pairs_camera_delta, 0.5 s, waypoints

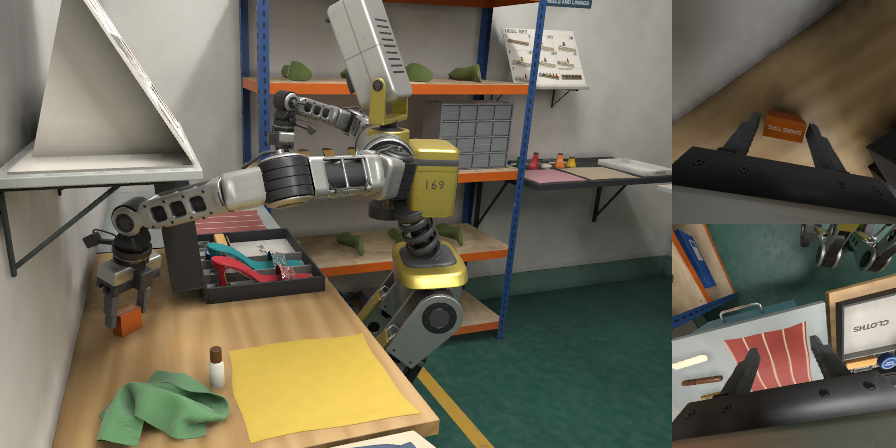R -174 -168 1695, -12 96 26, 30 29 -91, 70. L -406 173 1062, -22 89 39, 47 -25 84, 64. Base. Camera 531, 2 -95 -30

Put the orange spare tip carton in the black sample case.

R: position x=+0 y=+0 z=+0 rotation rx=-0.2 ry=-0.2 rz=+0.8 | L: position x=+0 y=+0 z=+0 grip=-6 | base forward=+0 left=+0 turn_left=+0.0
